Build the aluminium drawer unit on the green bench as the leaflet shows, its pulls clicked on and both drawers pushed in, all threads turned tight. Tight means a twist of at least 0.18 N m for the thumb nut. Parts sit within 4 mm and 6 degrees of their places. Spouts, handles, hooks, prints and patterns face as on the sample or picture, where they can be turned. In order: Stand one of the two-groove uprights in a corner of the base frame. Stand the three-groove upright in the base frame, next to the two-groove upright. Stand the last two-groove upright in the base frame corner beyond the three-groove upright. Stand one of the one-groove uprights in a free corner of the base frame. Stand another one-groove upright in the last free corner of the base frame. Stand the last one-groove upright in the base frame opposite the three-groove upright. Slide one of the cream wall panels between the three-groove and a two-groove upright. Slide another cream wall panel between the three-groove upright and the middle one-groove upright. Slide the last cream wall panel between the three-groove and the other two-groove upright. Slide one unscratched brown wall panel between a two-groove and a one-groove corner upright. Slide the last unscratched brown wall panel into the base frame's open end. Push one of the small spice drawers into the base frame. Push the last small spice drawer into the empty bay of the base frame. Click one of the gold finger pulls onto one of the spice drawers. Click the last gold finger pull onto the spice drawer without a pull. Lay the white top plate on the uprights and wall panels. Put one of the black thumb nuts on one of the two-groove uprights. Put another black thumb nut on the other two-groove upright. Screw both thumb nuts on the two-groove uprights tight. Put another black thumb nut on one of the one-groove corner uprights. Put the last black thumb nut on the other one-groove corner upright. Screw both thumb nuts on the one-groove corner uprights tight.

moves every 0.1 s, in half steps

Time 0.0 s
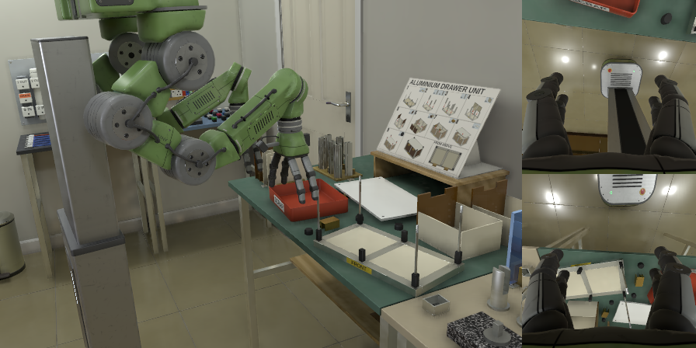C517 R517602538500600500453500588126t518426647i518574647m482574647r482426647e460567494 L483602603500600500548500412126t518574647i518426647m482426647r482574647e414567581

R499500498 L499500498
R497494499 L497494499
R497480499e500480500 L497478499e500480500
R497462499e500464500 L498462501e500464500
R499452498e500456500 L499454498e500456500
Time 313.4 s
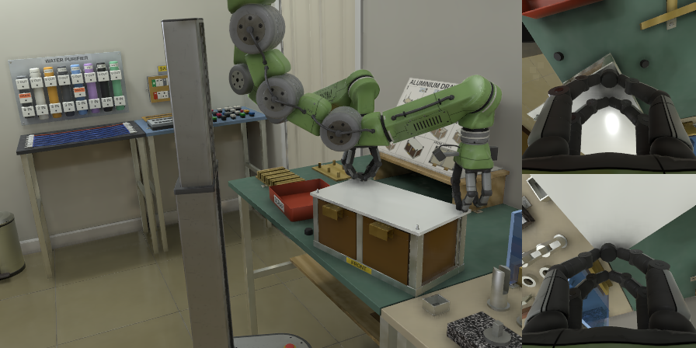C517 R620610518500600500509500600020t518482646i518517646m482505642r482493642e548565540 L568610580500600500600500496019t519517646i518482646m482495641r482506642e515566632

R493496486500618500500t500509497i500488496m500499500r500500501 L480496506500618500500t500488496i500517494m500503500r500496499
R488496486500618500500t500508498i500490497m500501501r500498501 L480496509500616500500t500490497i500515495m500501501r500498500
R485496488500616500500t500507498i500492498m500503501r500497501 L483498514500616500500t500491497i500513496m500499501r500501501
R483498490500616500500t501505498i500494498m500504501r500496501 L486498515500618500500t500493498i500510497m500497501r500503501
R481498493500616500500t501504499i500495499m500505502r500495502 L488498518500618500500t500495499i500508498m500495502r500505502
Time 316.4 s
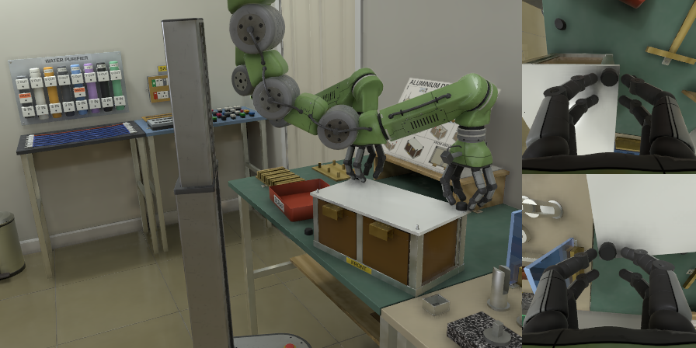C517 R619609521501600500438500578033t518476647i518525647m482523646r482476647e546564541 L571609581500600500575500566033t519524646i518476647m482476646r482524646e517569631

R485498513498384501500e493494504 L510498518500384500500e505502504
R481498511498386501500 L505498518499386498500e502500506
R480500509500384500500 L502500518500386500500
R479496505500384500500 L499498520500384500500
R480498499503384501500 L495500521501384497500
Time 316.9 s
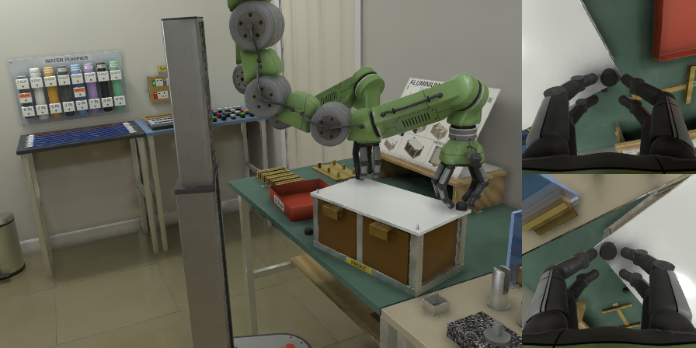C517 R615609523500600500401500487033t518476647i518525647m482523646r482476647e542562543 L572609585500600500482500598033t519524646i518476647m482476646r482524646e517571633

R481498496506384501500 L491498518501384494500
R483498492507384503500 L488500515503384493500
R485500488505384504500 L487500513506384494500
R489502488503384505500 L483502511507386496500
R491502487502386506500t501502500i500498500m500499501r500502500 L482504510508388497500t500498500i500502499m500502500r500498500
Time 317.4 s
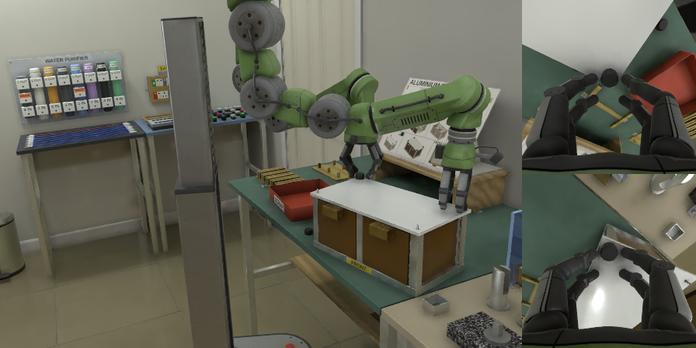C517 R611610520495600503461500408033t518476647i518525647m482523646r482476647e541557542 L569609588502600506406500535033t519524646i518476647m482476646r482524646e515574634

R494498487502406506500t501504499i500494498m500496499r500505499 L485502506506406498500t500496499i500507498m500506499r500495499
R496498491500430507500t500509497i500487496m500488496r500512496 L488500503506428498500t500490497i500515495m500515495r500485495
R498498497501460504500t499500500i500499500m500499500r500500501 L491498501504460499500t500485494i500523491m500522491r500478491
Rt500497501i500503501m500503501r500497501 Lt500502502i500496502m500495502r500504502
Ri500504501m500506502 L497498502500498500500t500504502i500494502
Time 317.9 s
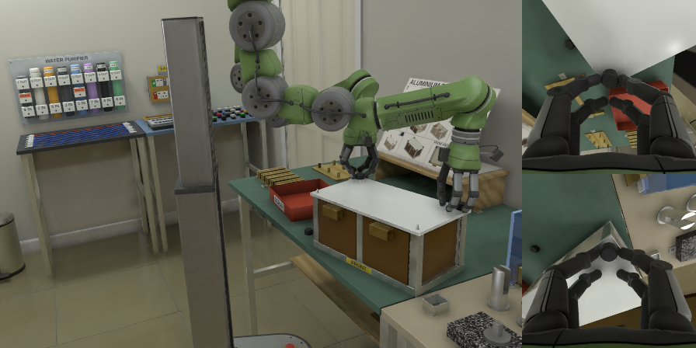C517 R611610518490600500503500400026t518479646i518521646m482519646r482480646e543553541 L568610589499599511400500492021t519519645i518482645m482492642r482508642e515570633

R497496502500500500500i500502501 Lt500504502i500493502m500486505r500514505
R497498502r500499500 Lt500503501
Li500498501
R498498501498500501500i500499500 Lt500503501i500501500
Rt500502500i500497500m500498500r500502500 L498500504t500498500i500503499m500502500r500498500
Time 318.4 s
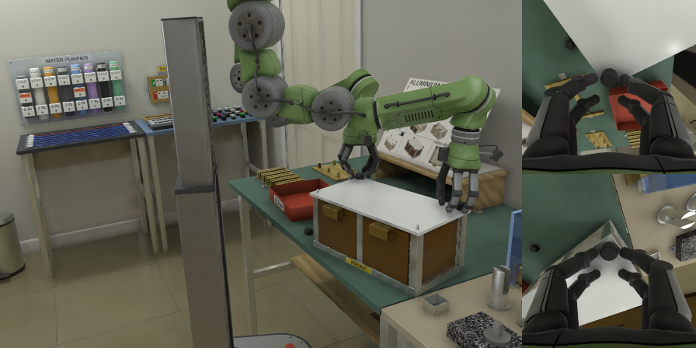C517 R611609518489599500503500400029t519477647i518523647m482522646r482478646e543553541 L567609589499599510400500492030t519523647i518476647m482478647r482522647e515570634

Rt500505500i500494500m500496500r500505500 Lt500494500i500507499m500505500r500495500
R498498501t500505500i500494500m500496500 Lm500505500
Rt500505500i500494499m500496500r500505500 Lt500494500i500502500m500505500r500495500
Rt500500499i500499499m500496500r500505500 Lt500500499i500499500m500505500r500495500
Rt500500499m500496500r500505500 Li500499500m500505500r500495500
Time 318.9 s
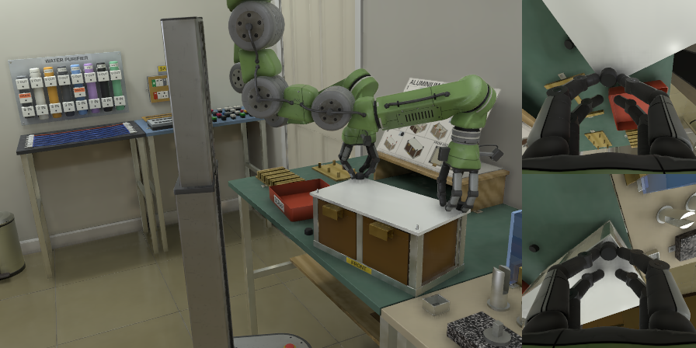C517 R611609518489599499503500400023t519480647i518520647m482516646r482485646e544553541 L567609589499599510400500492023t519519647i518479647m482485647r482515647e514570634

Rm500496500r500505500 Lm500505500r500495500
Rm500496500r500505500 Lm500505500r500495500
Rm500496500r500505500 Lm500505500r500495500
Rm500495500r500505500 Lm500505500r500495500
Rm500495500r500505500 Lm500506500r500495500
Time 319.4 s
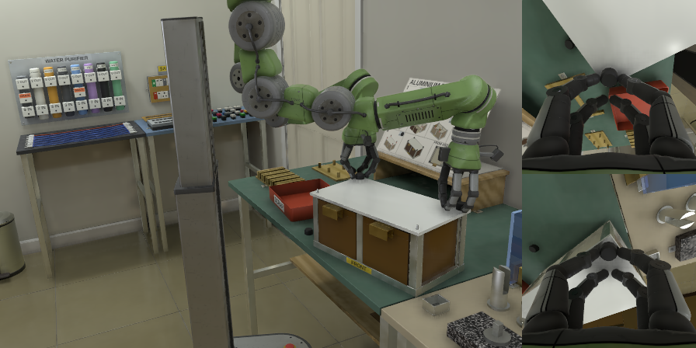C517 R611609518489599499503500400024t519480646i518520647m482510646r482492647e544553541 L567609589499599510400500492024t519520647i518480646m482492647r482508647e514570634

Rm500495500r500504500 Lt500498499i500504499m500504498r500496498
Rm500495500r500503500 Lt500491497i500513496m500511494r500489494
Rt500503499i500495498m500496498r500504498 Lt500486494i500521492m500518489r500481489
Rt500509497i500487495m500489494r500512493 Lt500484494i500522491m500520489r500480489
Rt500512496i500482494m500485492r500517491 Lm500520489r500480489
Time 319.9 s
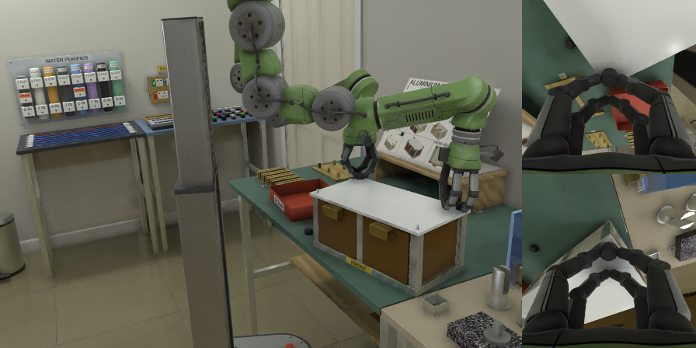C517 R611610518489599499503500400020t519482646i518518646m482507646r482496646e544553541 L567610589499599511400500492020t519518646i518482646m482495645r482505645e514570634

Ri500483494m500485492
Rt500511496i500483494m500484492r500516492
Rt500512496
Ri500482493r500517491
Rt500512495m500483491
R498498504500506500500t500513495i500481492r500518490 L499500503500504500500
R498498508500542500500m500482491 L504500502500542500500
R500498514500586500500i500480492r500519490 L510500500500586500500
R504498517499610498500t500514495i500479492m500481490 L513500498500612500500
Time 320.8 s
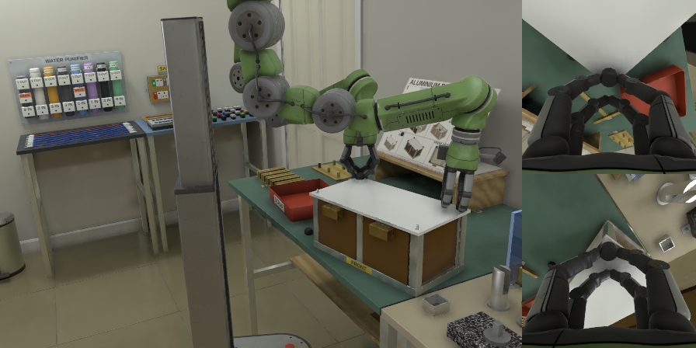C517 R611610520490599504464500407020t518482646i518518646m482506646r482496646e544554541 L569610589503599510405500531019t519518646i518482646m482495645r482505645e514570634

R506498515499612498500t500515494i500478491m500479489r500521488 L511500495500612500500
R505498511500576500500 L507500496500574500500
R501498504500532500500 L500500500500530500500
hold
hold
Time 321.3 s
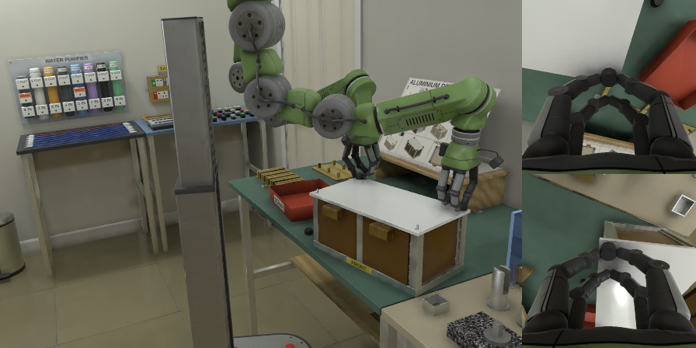C517 R612610522493599507428500431019t518482646i518518646m482506646r482496646e544557540 L571610588507599508427500569019t519517646i518482646m482495645r482505645e513570635

R503498505500546500500 L501500497500546500500
R510498508500592500500 L505500489500594500500
R514498507500616500500 L503500486500616500500
R514498503499610498500 L501500487500610500500
R508498502499572498500 L499500491500572500500
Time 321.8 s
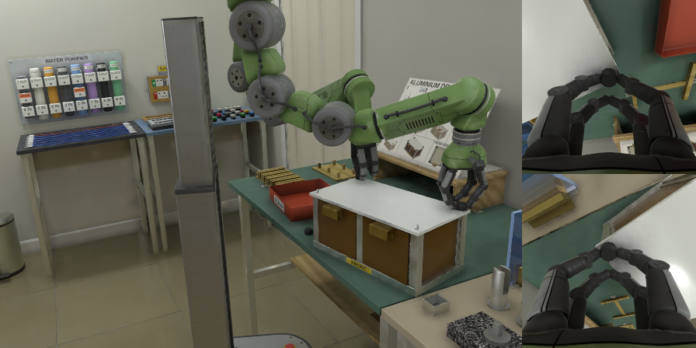C517 R615610523499599510400499495020t518482646i518518646m482506646r482496646e544562540 L572610585510599501490500599019t519517646i518482646m482495645r482505645e512569636

hold
hold
L497500502500500500500
R497498499500508500500 L497500502500508500500
R503498498500546500500 L495500496500546500500
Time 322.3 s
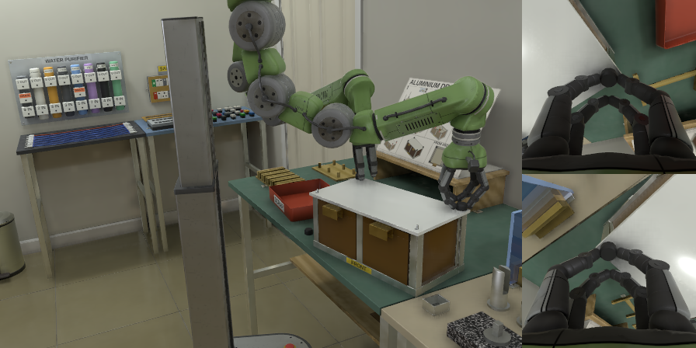C517 R616610523501599510401500513019t518482646i518517646m482506646r482496646e543563540 L572610584510599499507500600019t519517646i518482646m482495645r482505645e512569636

R509498496500588500500 L493500490500590500500
R511498495500612500500 L489500488500614500500
R509498492499610498500 L488498489500610500500
R504498495497570499500 L489498495499572498500
R499498498500528500500 L493498500499530498500
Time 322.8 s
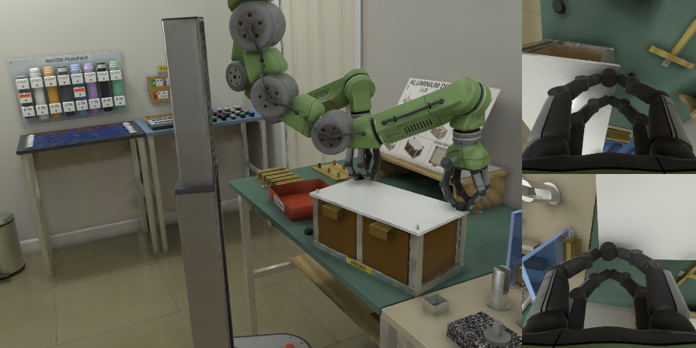C517 R619610521508599506438500578019t518482646i518517646m482506646r482496646e543567541 L571610581507599492575500566019t519517646i518482646m482495645r482505645e512567637

R497498499500506500500
R496498501
hold
R496498501500506500500i499479491 L495498503502508499500
R499498496500544500500i499479491 L490500500502546499500
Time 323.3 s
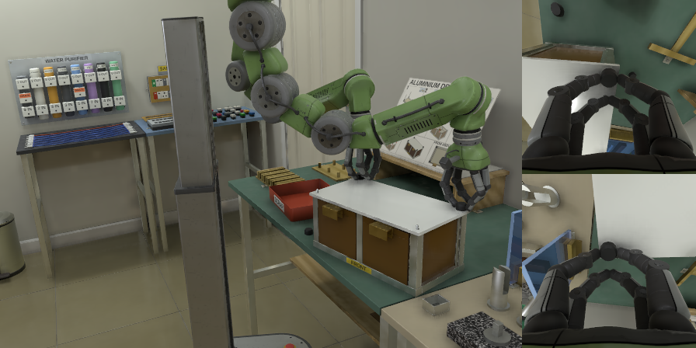C517 R619610521508599506443500582019t518482646i518517646m482506646r482496646e543567540 L571610581506599492579500561019t519517646i518482646m482495645r482505645e512567637

R502498489500588500500t501516493i499479491 L484500498500588500500e501482502
R500498486497612499500i498478491 L480500499500612500500e499478503
R497498485497610499500i498478491 L479498502500610500500e501478502
R494498492500572500500i498478491 L485498503500572500500e502488499
R494498499500530500500i498478491 L493498504500530500500e502494499
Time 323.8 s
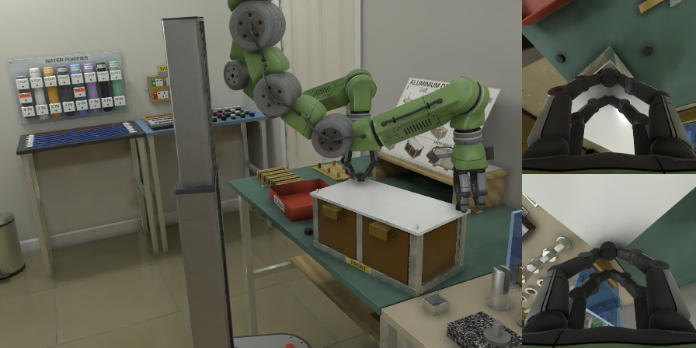C517 R620610517510599498517500598019t519482646i518518646m482506646r482496646e543569541 L567610580499599490599500488019t519518646i518482646m482495645r482505645e512563637

Ri498479491 Le502498499
Ri498479491
R494498502500506500500i498478491 L496500505499508498500
R492498496500544500500i498478491 L490500507500546500500
R489498491498588501500i498478491 L484498508500588500500
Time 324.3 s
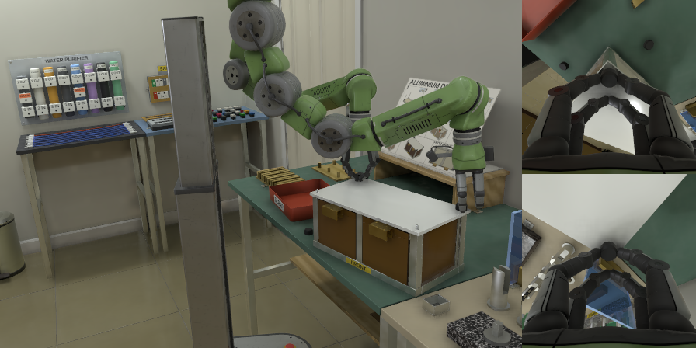C517 R620610516510599496538500592019t519482646i518518646m482506646r482496646e543570541 L566610580497599490594500466019t519518646i518482646m482495645r482505645e512562637

R486498490498612501500i498478491 L483500511500612500500
R484498491500610500500i498478491 L486500515500610500500
R488498496500572500500i498478491 L489498512500572500500
Rt500515494i498478491
Ri498478491
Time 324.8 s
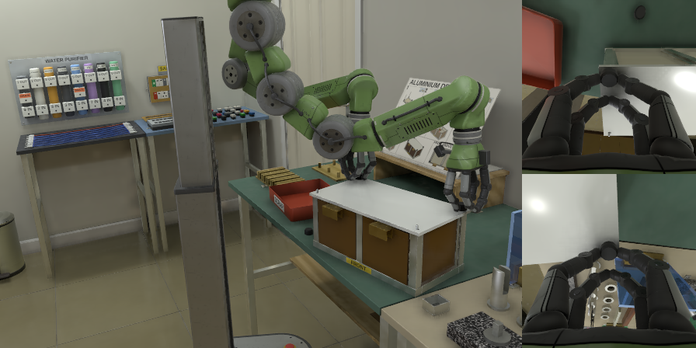C517 R618610514505599491585500553019t519483646i518518646m482506646r482496646e544570541 L564610582492599494557500417019t519517646i518482646m482495645r482505645e512558637

Ri498478491 L498498504500500500500
Ri498478491
Ri498478491
R495496503500508500500i498478491 L498498504500506500500
R489496502500546500500i498478491 L497498509500546500500
R484496501500588500500i498478491 L494500516500588500500
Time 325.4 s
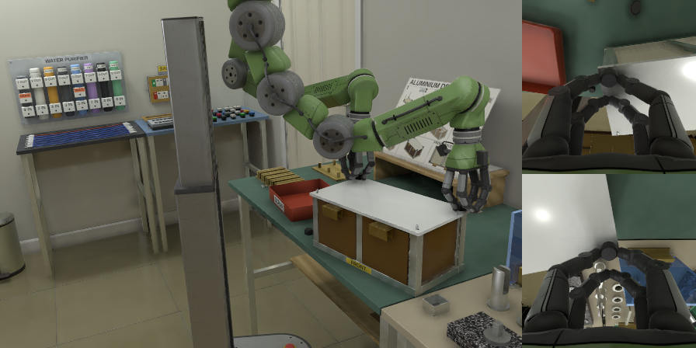C517 R617610514503599490594500534019t518482646i518518646m482506646r482496646e544570541 L563610583490599496538500407019t519517646i518482646m482495645r482505645e512557637

R481496501500612500500i498478491 L495500521502612499500
R481498503500610500500i498478491 L496500519502610499500
R487498506500572500500i498478491 L500500514500572500500
Ri498478491 L504500507500530500500
Ri498477490
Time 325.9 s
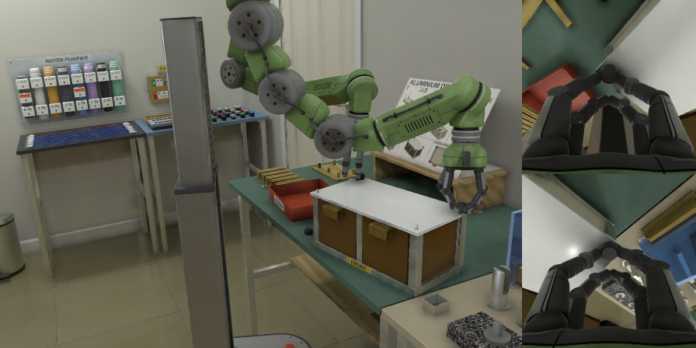C517 R614609514497599489596499472019t518483646i518519647m482506646r482496646e545570541 L562610586489599503478500403020t519517646i518481646m482495645r482505645e512552637

Ri498477490 L507500500499502498500
Ri498477490
R498498504501506502500t500518492i498472487m500475485r500526484 L504498499499500498500
R493498507501542502500t500528484i499458474m500462471r500538470 L504494499499492498500t500491497i500516494m500511494r500489494
R488498511500580500500t500532480i499453468m500458465r500542464 L503492498499482498500t500501499i500504498m500494499r500506499
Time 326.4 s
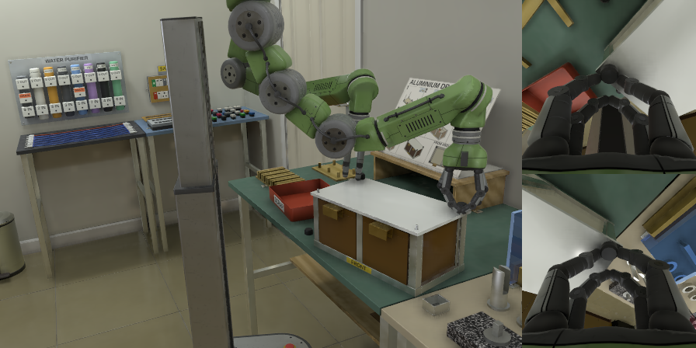C517 R613610514496599490592500461018t518483646i518518646m482506645r482496645e546570541 L562610586489599503479501402019t518516646i518481646m482495645r482505645e512552636

R486496515500602500500t501533480i499453468m500457464r500543463 L503490498499476498500t500507501i500496500m500482501r500517501
R488496515500600500500i499454469 L502492496499470498500t500508501i500494500m500482502r500518502
R493496512500564500500i499454469 L500494493499440498500t500507501i500493501
R497496507500526500500t500533480i499454469 L499500488499408498500t500502500i500496500
Ri499454469 L503500486497390499500i500499500
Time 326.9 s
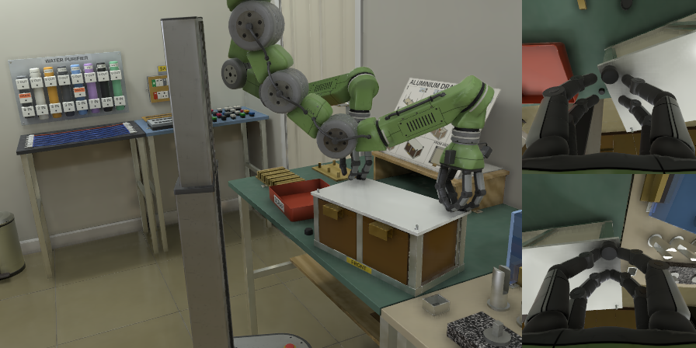C517 R611610516491599494550500413017t518484645i518517646m482506645r482497645e546570541 L563609583491600497534500406034t518525647i518475647m482477647r482524647e512555637

Ri499454469 L505500487498388501500
Ri499454469 L509500489500386500500
Ri498454469 L512502492500386500500
Ri498454469 L512504497500386500500
Ri498454469 L513502498500386500500t500498500i500503500m500502500r500498500
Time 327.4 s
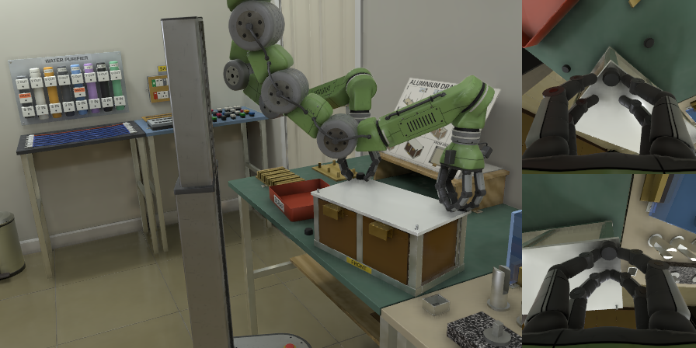C517 R611610516490599494550500413017t518484645i518517646m482506645r482497645e546570541 L567609580498599490598500479033t518525646i518475647m482476647r482524647e512563637

Ri498454469 L514502500500388500500t500495499i500507498m500507498r500493498
Ri498454469 L514500503499394498500t500498500i500502500m500501500r500498500
Ri498454469 L508500504499432498500t500496499i500506498m500507498r500493498
Ri498454469 L501498504500472500500t500500501i500498501m500498501r500502501
Ri498454469 L498498501
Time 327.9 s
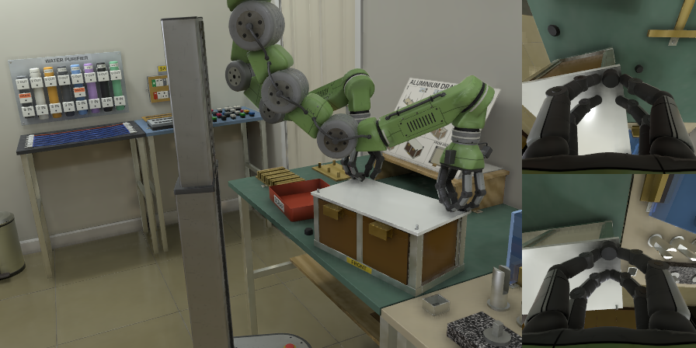C517 R611610516490599494550500413017t518484645i518517646m482506645r482497645e546570541 L569609580505599491592499539025t518522646i518481645m482482646r482518646e512567637

Ri498454469 Lm500496501
Ri498454469
Ri498454469 L499500503t500500499
Ri498454469 L501500502t500498499i500502500m500503500r500497500
Ri498454469 L501500502i500505500m500505500r500495500
Ri498454469 L501500502t500499500m500505500r500495500
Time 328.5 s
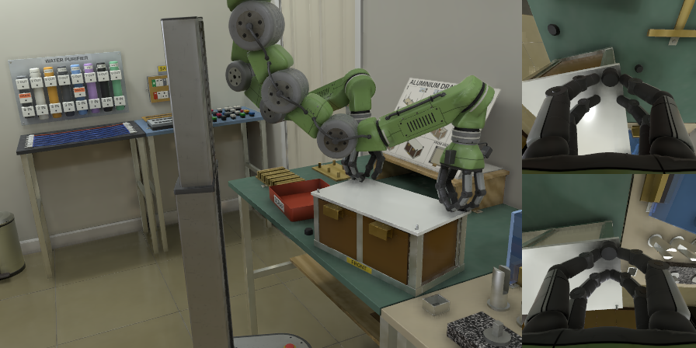C517 R611610516491599494550500413017t518484645i518517646m482506645r482497645e546570541 L570609580504599491592500539027t518522647i518479646m482479647r482520647e512567637

Ri498454469 Lt500501500i500505500m500505500r500495500
Ri498454469 Lt500501500i500499500m500505500r500495500
Ri498454469 Lm500505500r500495500
Ri498454469 Li500499500m500505500r500495500
Ri498454469 Lm500505500r500495500
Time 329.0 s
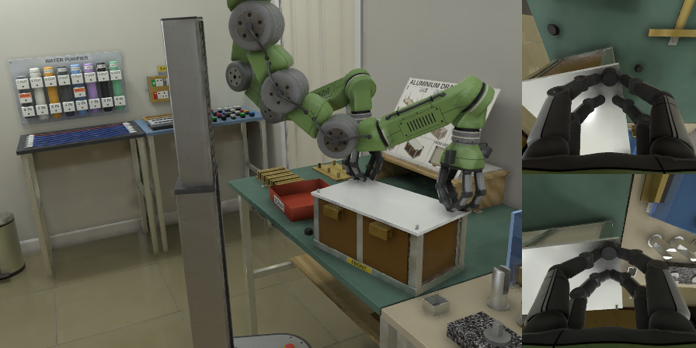C517 R611610516491599494550500413017t518484645i518517646m482506645r482497645e546570541 L570609580504599491592500539026t518522647i518481646m482487647r482512647e512567637

Ri498454469 Lm500505500r500495500
Ri498454469 Lm500505500r500494500
Ri498454469 Lm500505500r500495500
Ri498454469 Lt500493498i500510497m500510495r500490495
Ri498454469 Lt500479491i500529486m500527482r500473482
